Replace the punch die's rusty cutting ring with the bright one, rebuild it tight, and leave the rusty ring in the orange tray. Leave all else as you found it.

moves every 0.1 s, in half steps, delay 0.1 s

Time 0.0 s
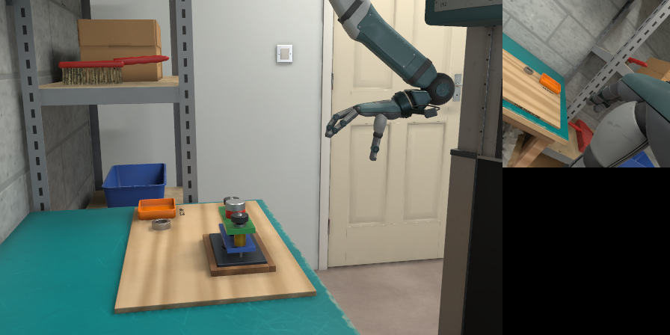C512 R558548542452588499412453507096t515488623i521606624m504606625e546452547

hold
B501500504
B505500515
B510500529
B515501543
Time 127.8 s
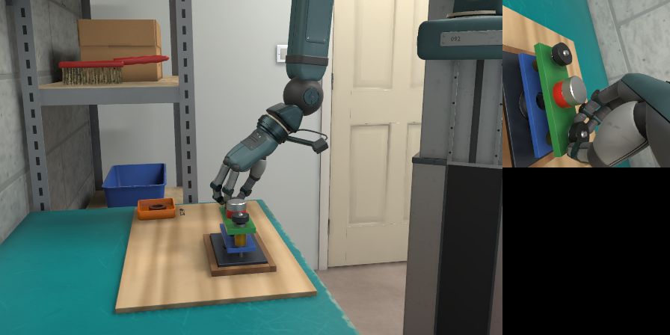C512 R489563476474594520424492436021t512528624i524564625m506565625e540428493

R496498504480526486500
R496498504481526488500t510537484
R496498504480526489500
R496498504480528489500
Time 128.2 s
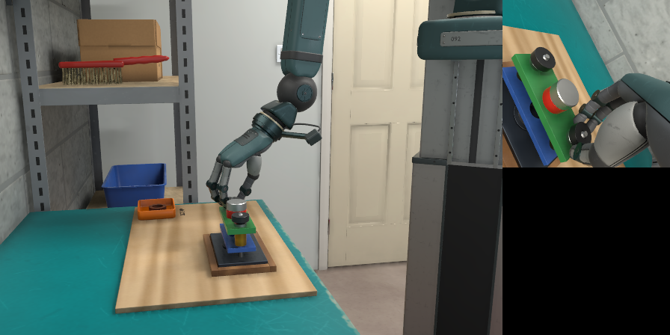C512 R489563476486599509412492453020t510528624i524563625m506564625e540427494

R497498506478528491500
R499498504480528492500t513537484
R499498504479526494500
R499498504480528495500t515537484i497481493m499482492
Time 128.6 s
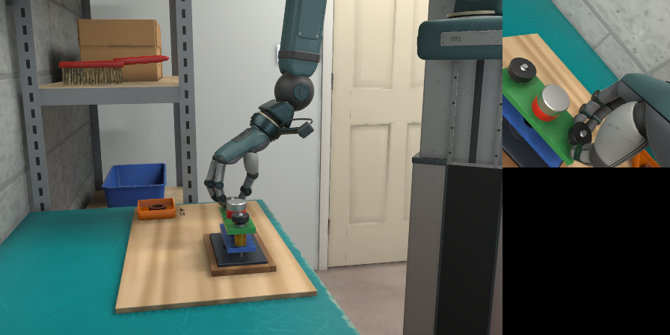C512 R489563476493600496404492473020t510528624i524563625m506565625e539427496

R499500507479528496500
R499500507479528496500
R500500506477526498500
R502500504476526499500t514537483i495481492
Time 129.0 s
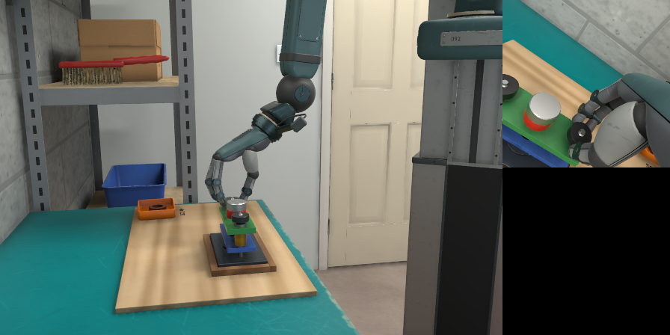C512 R489563477494598483401492492020t511528624i526563625m507564625e539428497

R500500503482520499500
R500500503492510500500
hold
hold
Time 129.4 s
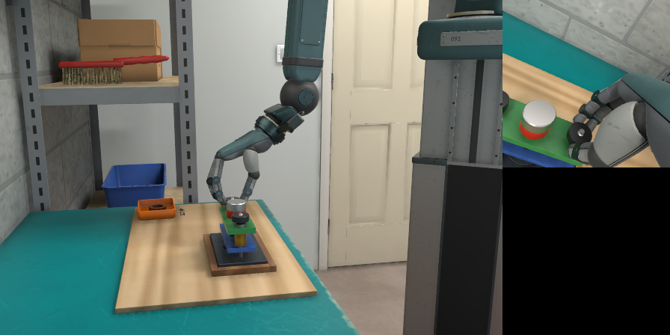C512 R489563477491596474400492504021t512528624i524564626m507564625e538429497

R499500499508492500500t508520494i498490497m499491497
R498498496517480499500t499500500i500499500m500499500
R498498496521476501500t499498500i500502500m500502500
R498500496524472504500t499496500i500504500m501504500
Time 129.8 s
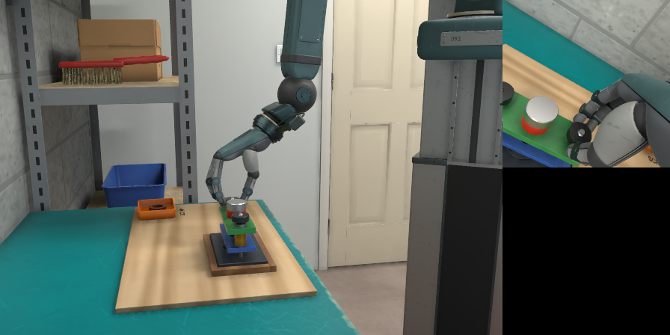C512 R489563477494598483401492491025t513526624i525565626m506565625e539428497

R501500493537454510500t500495499i500506499m500507500
R505500491551434518500t502496499m500506500
R508502491557426527500t502499500i499502500m500502500
R508502491552432532500
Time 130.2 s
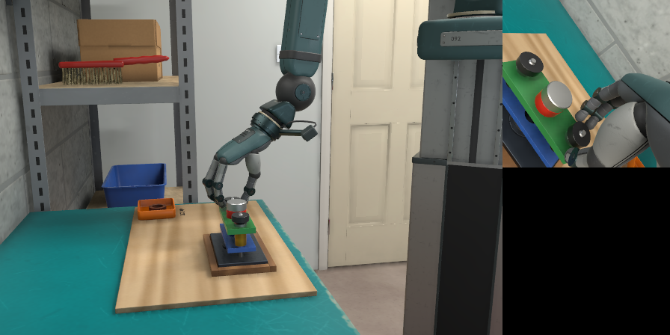C512 R489563476481597514416491446035t514521624i524571625m507572625e540427494

R505502494533458523500
Rt501501500
R500500500501498501500
hold
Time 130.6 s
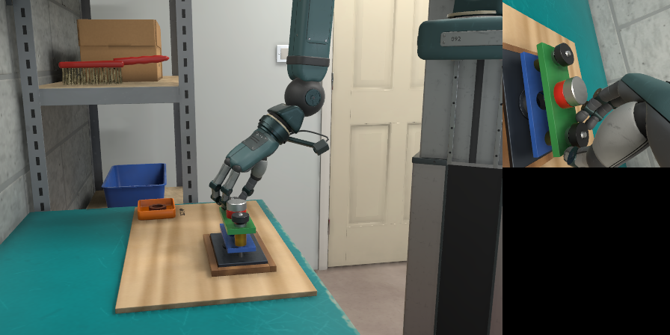C512 R489563476468592523429492430033t515522624i524570626m507571625e540428492

Rt500504501i500494500m500496501
hold
Rt500504500i500494500m500495500
Rt500501500i500499500m500494500
Rm500494499
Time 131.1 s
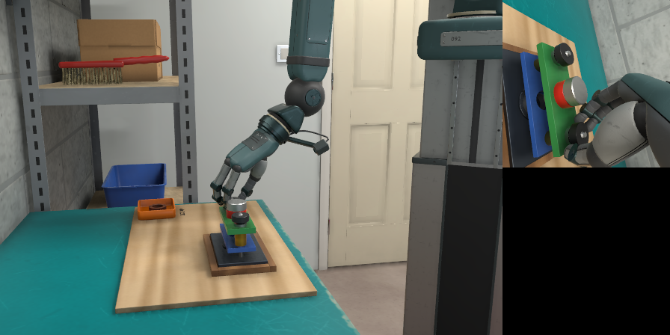C512 R489563476468592523429492430026t515525625i524566626m507565626e540428492

Rt501509498i499494498m499496498
Rt502523493i499488496m499491495
R501500501t503530489i498485495m499488494
Rt503528490
hold
R500498500499502499500i498485495m499487494
R499498501493510493500t504528490
R497498503488518489500
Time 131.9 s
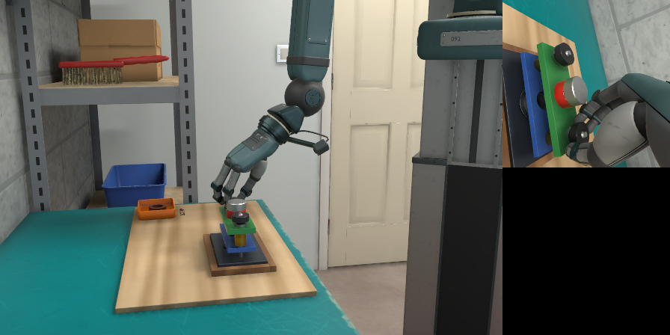C512 R489563476470593522428493431022t514528624i524564625m506565625e540428493

R497498503484520488500
R497498503483522489500t504527490m500488495
R497498503483522489500t506530488i496484494m500486494
R497498503483522489500t508534486i496483494m500485493
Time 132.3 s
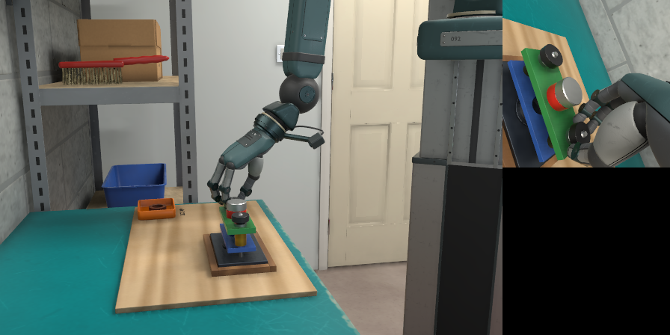C512 R489563476481597515417492444021t512528624i525563625m505564625e540427494

R497498503484524491500t510537484i496481493m500483492
R497498506483524492500
R497498506483524492500
R497498506483524492500t513537484
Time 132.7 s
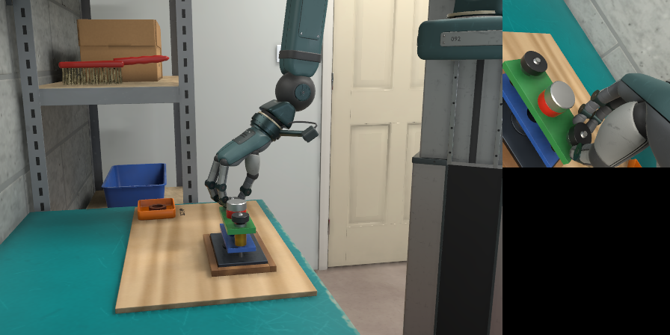C512 R489563476489599506409492459020t509528624i525562625m506564624e539427495

R500498506483524495500
R500498506481524496500t516537483
R500498506481524496500
R500498506481524496500
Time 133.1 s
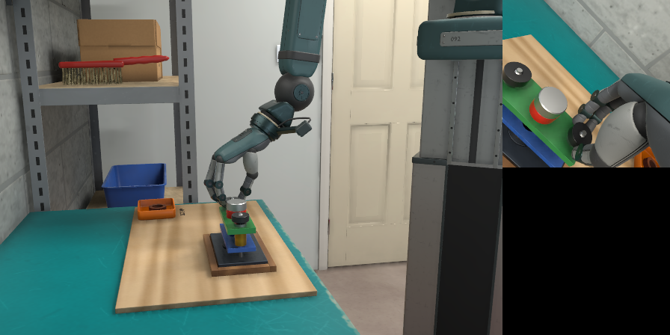C512 R489563476493600494403492476019t507529623i525562625m507564625e539427496

R500500506481524496500t518536483i495481492m498482492
R500500506483522498500
R499500504489514500500t519536483i496480491
hold
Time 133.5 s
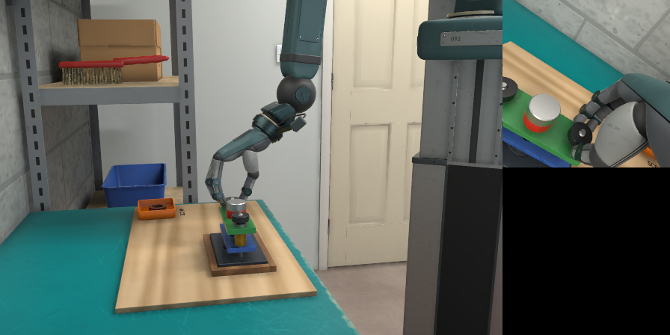C512 R489563476493598480400492495020t509529623i523564626m505564624e538428497

hold
hold
R498498496508490500500t513528490i497483494m501488496
R498498496517480502500t505510498i498494499m500496499
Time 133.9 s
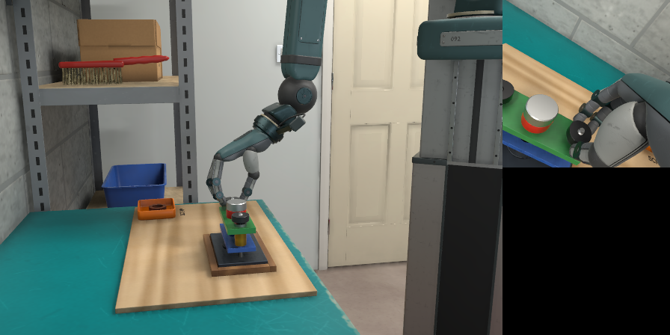C512 R489563477494598481400492495019t511530623i525565626m505563624e538428497

R498498496520476505500t499499500i500501500m500501500
R500498494523472505500t499497500i499503500m500503500
R501498493533458509500t499496499i500505499m500505499
R504500493542446517500t502495500i499505499m501507500
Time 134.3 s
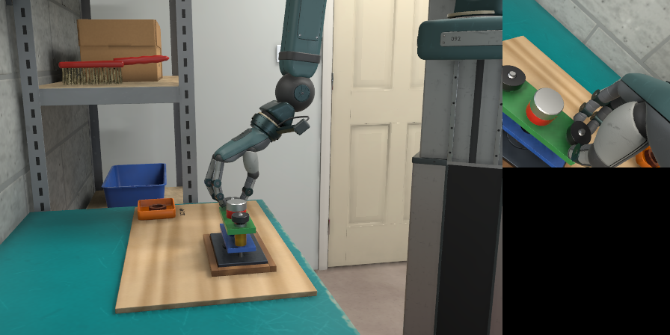C512 R489563476493600496404492473026t511526624i524567626m505566624e539427495

R507502493546440524500t503496501i500503500m501507501
R507502493543444527500t503499501m501502501
R504502496527466518500t502501500
R501500499509488505500i500499500m501498500
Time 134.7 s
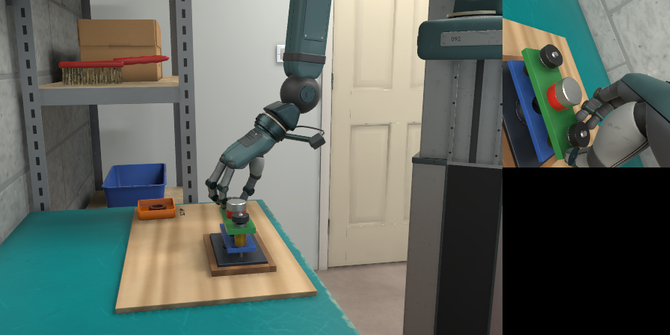C512 R489563476474595519423492436035t513522624i524571625m506572625e540428493

Rt501501500
hold
Rt501504500i500494500m500496500
hold
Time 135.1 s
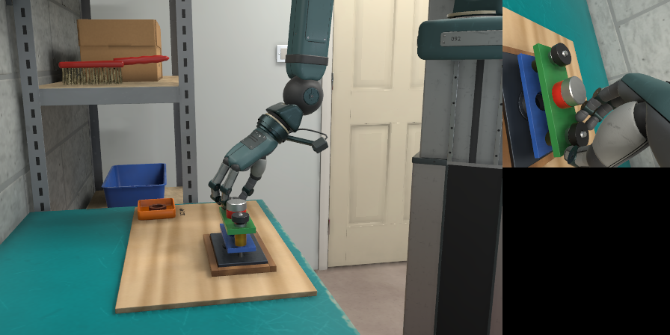C512 R489563476471593522427493432030t515524624i524569626m506569625e540428493

Rt500504500i500494500m500496500
R497500500t500499500i499499499m500496500
Rt501506499i499495499m500497499
R500500500t502521494i498489497m500492497
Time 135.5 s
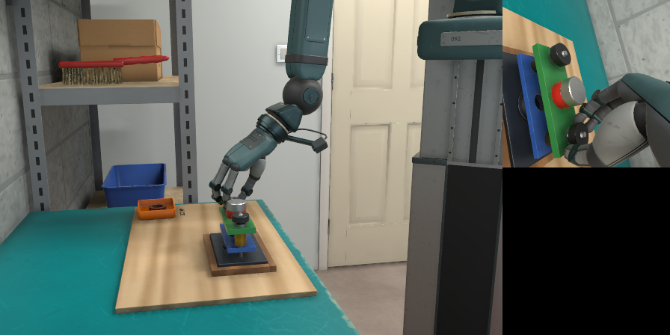C512 R489563476471593521427493432026t515525624i524566625m506566625e540428493

Rt504534487i498483495m499486494
Rt505537484i497481493m499485493
Rt505537484i497480493m499483493
hold
R499500499500502500500
R499500501494508495500
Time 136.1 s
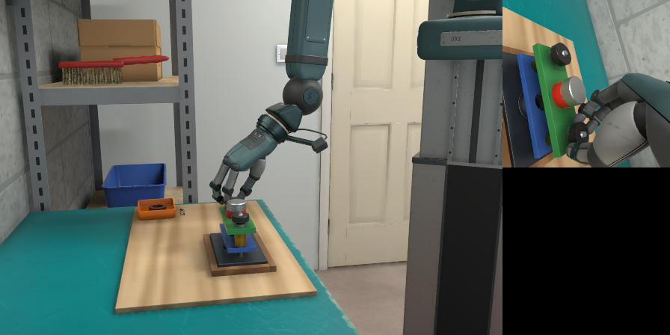C512 R489563476471593521427493433021t514528624i526563625m506564625e540428493

R496498502487516490500
R496498502486520489500
R496498502486520489500
R497498503484520491500t509537484
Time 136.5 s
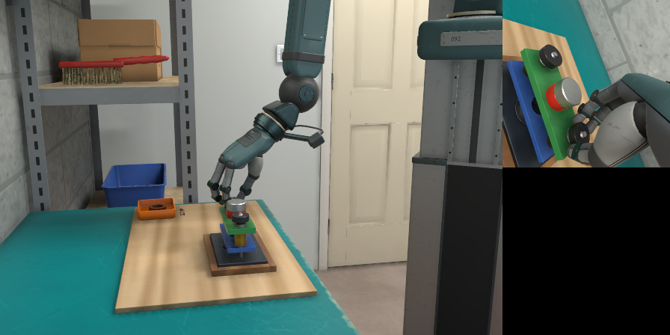C512 R489563476481597515417493444020t511528624i526562625m506564625e540427494

R497498503486522492500
R496498504486522492500
R496498504484522493500
R496500504484522493500t511537483i495482493m499484492
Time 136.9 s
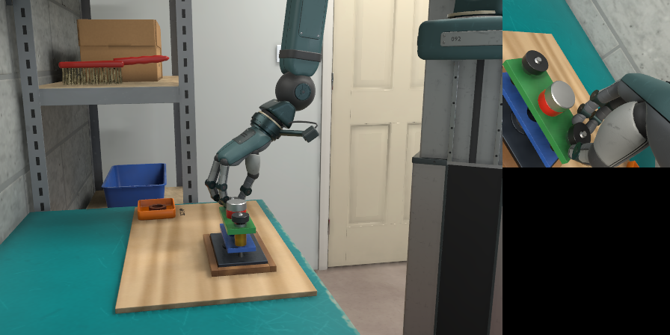C512 R489563476489599506409492459020t511528624i526562625m506564625e539427495

R497500503484520493500
R499500504483522495500
R499498504483522495500
R497498503484520496500t514536484i495481492
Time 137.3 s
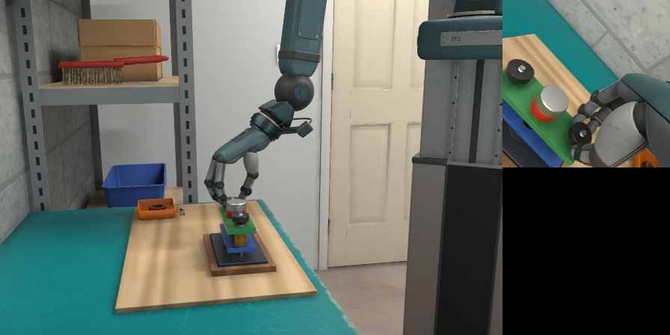C512 R489563476493600496404492473019t509529623i526562625m505564624e539427495

R496498504483522498500
R497500506483522498500t517536484
R497500506483520498500
R499500504490514499500
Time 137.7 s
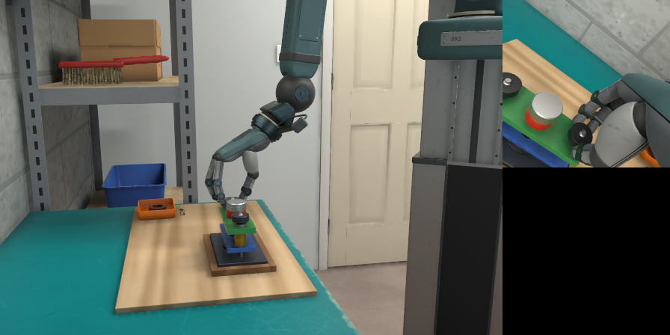C512 R489563476494598484401492490019t508529623i525562625m505564624e539428497

Rt519536484i496480492
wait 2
Rt510519494i497490496m501492497
Rt499500500i499500500m500499500
Rt499498500i499502500m500502500
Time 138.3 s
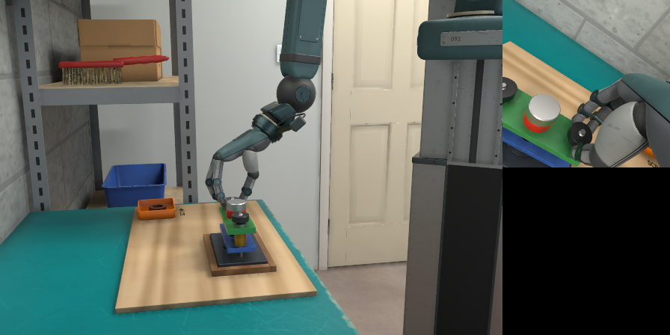C512 R489563476494598482401493492019t508529623i526563626m505564624e539428497

Rt500496500i499504500m499504500
Rt504492500i500510499m500509500
R499500501t507492501i499510500m501509501
Rt507496501i499506500m501503501
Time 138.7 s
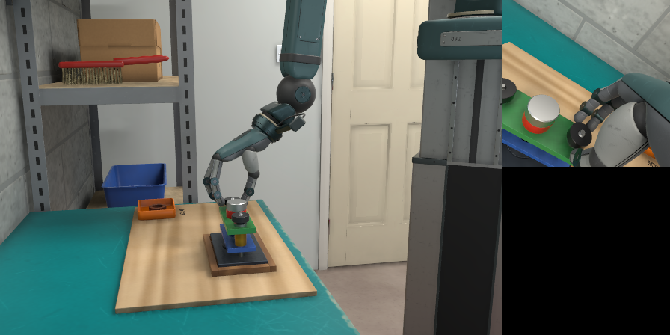C512 R489563476494598482401492492036t510521623i525572625m505572625e538428497

R500500500500500500500i499501500
R500488500t502502500m501499500
R501466499
R503456491504492501500t501501500
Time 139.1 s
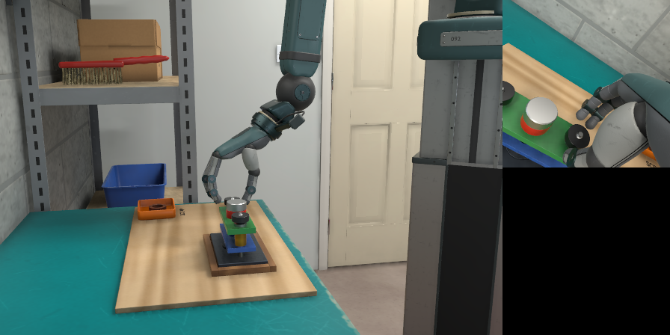C512 R489560476494598482401492493037t514521624i524573625m506572625e539425497

R506460479511480505500
R509474462520466511500
R511490444530452515500
R512498435535442519500
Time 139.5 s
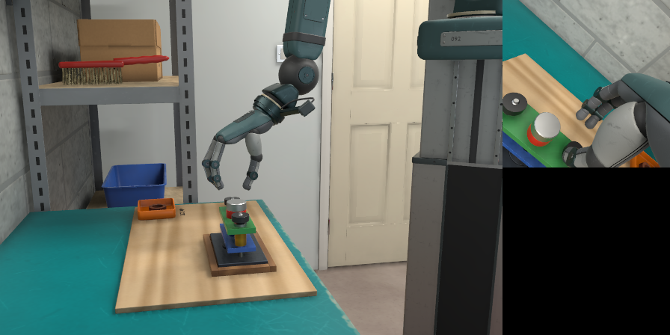C512 R490554469489599495406488467037t515521624i524573625m506573625e543420493

R516500430537440522500
R518502432536442523500
R516504433535444522500
R512514443529452519500
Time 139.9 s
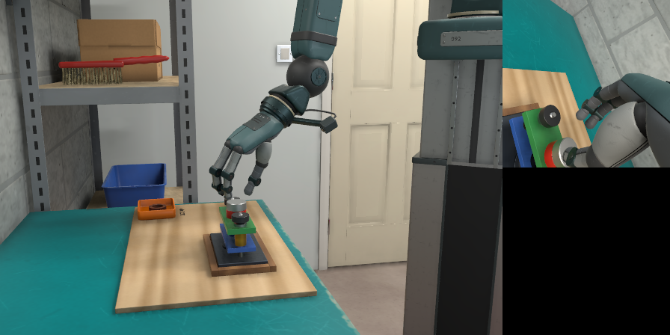C512 R493554456470594514433490427037t515521624i524573625m506573625e547421483

R510530463517470514500
R508540480509484508500
R503540491
R500528497
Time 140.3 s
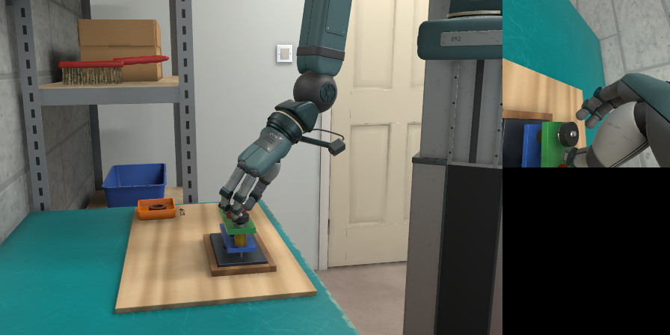C512 R494560451461591517446493416037t515521624i524573625m506573625e546427479

R501512499
hold
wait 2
Rt500504500i499495500m500495500
hold
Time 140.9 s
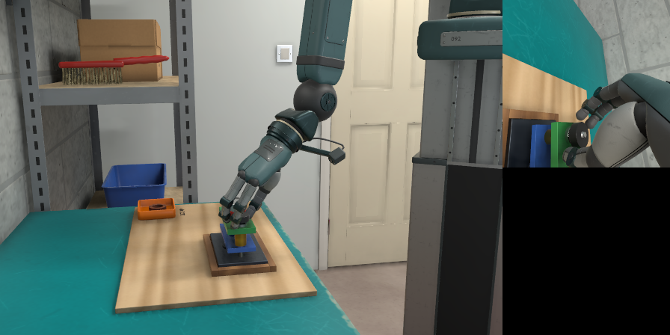C512 R494563450461591517446492416037t515521624i524573625m506573625e546430478

Ri500495500m500495500
Rt500503500i500495500m500495500
Rt500500501i500496500m500495500
Rt500498500i500495500m500495500
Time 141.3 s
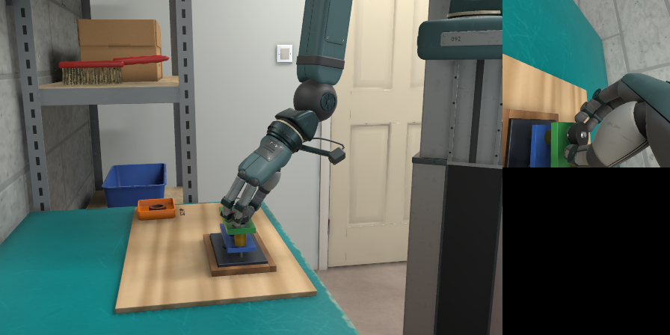C512 R494563450461591517445492417026t515524625i524566625m506565626e546430478

Rt500507498i500497499m500497498
Rt502522493i499491497m499491496
Rt504534487i497485494m499485492
R500500500500502497500t504536486i497483494m499483492
R499498499493512490500i497482494m499482492
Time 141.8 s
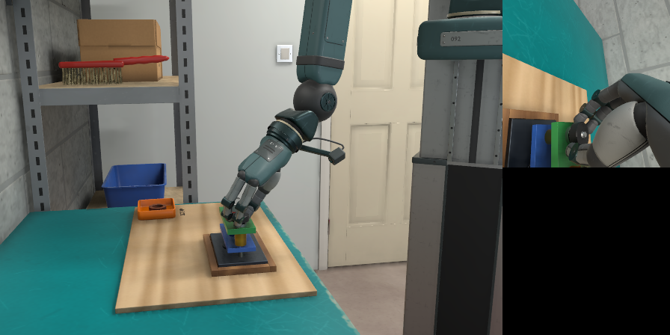C512 R494563450462591517445493417022t514527623i523564625m506564625e546430478

R496498502485524483500
R496498502482528481500t506535485
R494498503481530479500i497483493
R494498503480530481500
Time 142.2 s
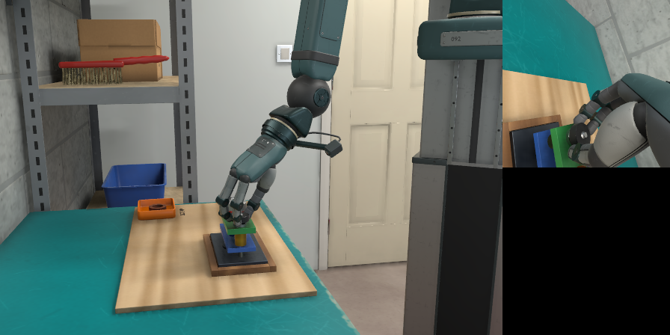C512 R494563450476596512431492428021t511527624i524563625m505563625e545429479

R494498503480530484500t510535485
R496498504480530486500
R496498504480532486500t513536485
R497498506478532488500
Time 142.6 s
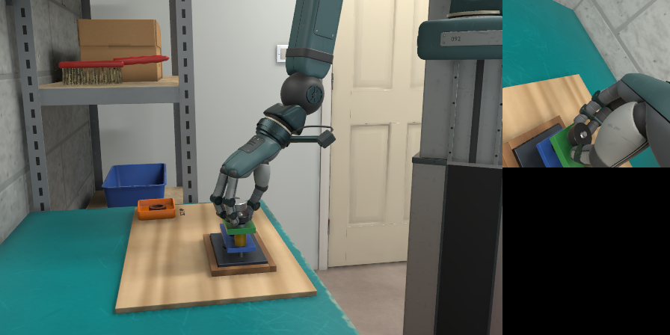C512 R493563450490599501416492447020t508528623i523563625m505563625e545429481

R497498506477532489500
R497500506476532491500
R497500506476530491500t515536484i498483493
R500500506474530492500
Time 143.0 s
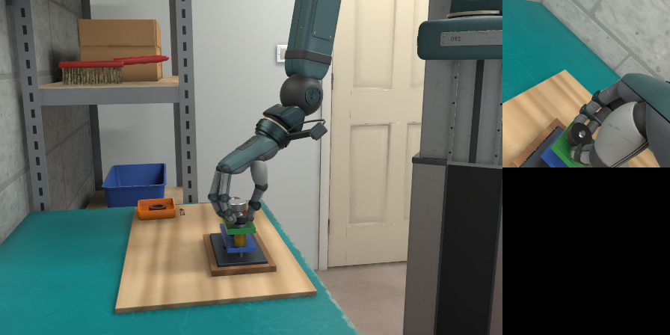C512 R493563451497599485405492469020t509528623i523563625m505563624e544429482

R500502506473530494500
R500502503473530497500t515535485i496481493m501484493
R500502503474526498500
R499500501482516499500
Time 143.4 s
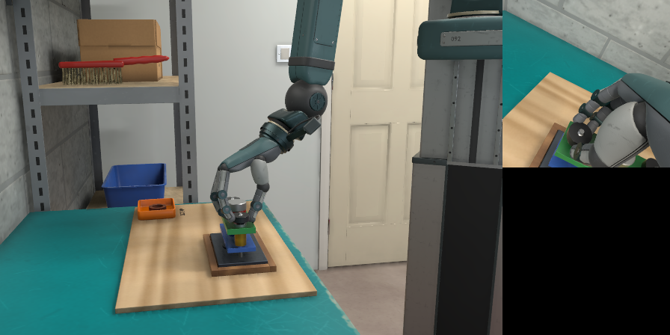C512 R493563451495594465400493495020t510529623i524564625m506563624e543431483

Rt515535485i496480492
R499500499499502501500
hold
R499500499501500501500t513527490i497484494m499487495
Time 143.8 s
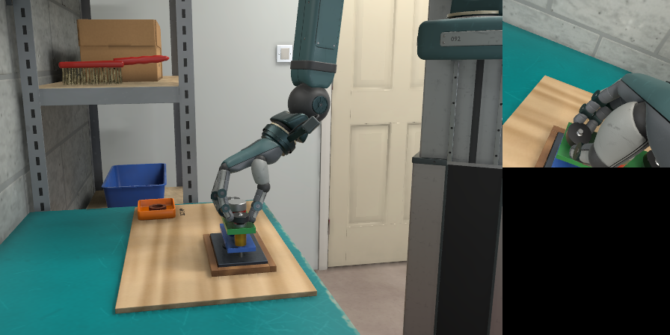C512 R493563451494592462400493498020t510528623i524564625m506563624e543431483

R498500496510490501500t504510498i499495499m500496499
R498500493517482502500t499499500i500501500m500501500
R498500493521478504500t499497500i500503500m501503500
R500500494523474505500t499496500i500505500m501505500
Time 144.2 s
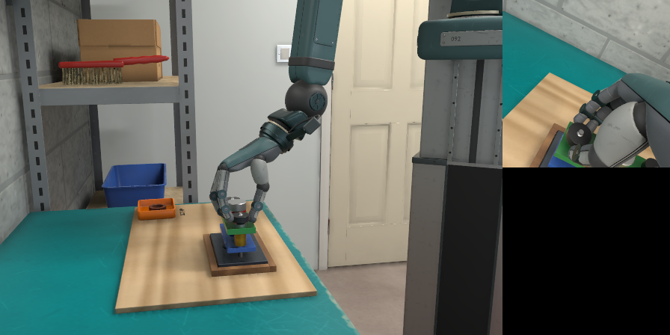C512 R493563451496595470401492488024t510526624i524565626m505564624e543431483

R501500493530464509500t503496500i500505500m501506500
R501498493536456514500t505498501m500505501
R503498494536452517500m500502501
R503500494536452517500t502501501
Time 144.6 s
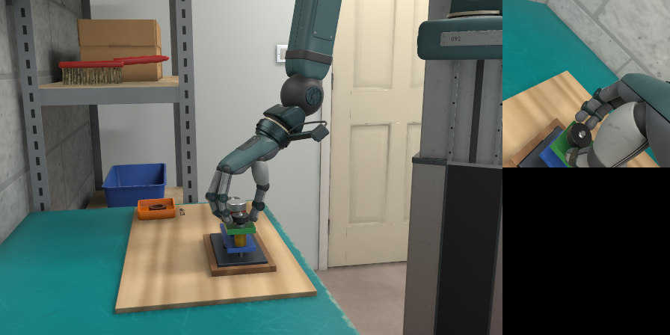C512 R493563450493599492410491458034t513522624i524570626m506571625e544429482

R505502494533454520500t501501500
R507502496530454526500
R507502496531452532500
R507502496529456530500
